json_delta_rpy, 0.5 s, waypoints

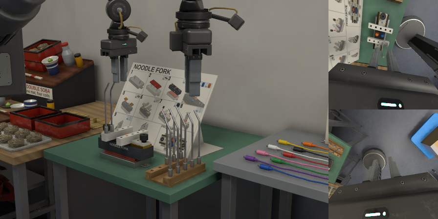R 440 -401 351, 0 0 -100, -17 -99 0, 28. L 434 169 275, 0 0 -100, -88 -48 0, 20. Base. Camera 65 -1295 549, 32 92 -24, 94 -33 0

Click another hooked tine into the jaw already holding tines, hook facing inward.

{"right": {"position": {"x": 0.4, "y": -0.6, "z": -0.4}}, "left": {"position": {"x": 100.4, "y": -126.1, "z": -63.9}, "rotation": {"roll": -0.3, "pitch": 0.2, "yaw": 1.2}}}
